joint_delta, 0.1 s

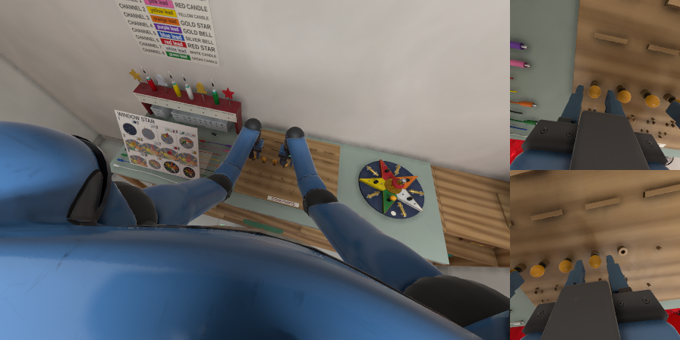R joints -22 32 52 0 -85 21, 579 -18 62, 0 0 -100, 0 -100 0, 42. L joints -6 25 65 0 -89 6, 579 161 62, 0 0 -100, 0 -100 0, 42. Torso joints 775. Base. Camera 91 17 881, 44 12 -89, 27 -96 0

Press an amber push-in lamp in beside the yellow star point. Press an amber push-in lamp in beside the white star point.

R500506464500532500500 L500503472500527500500 B500500500
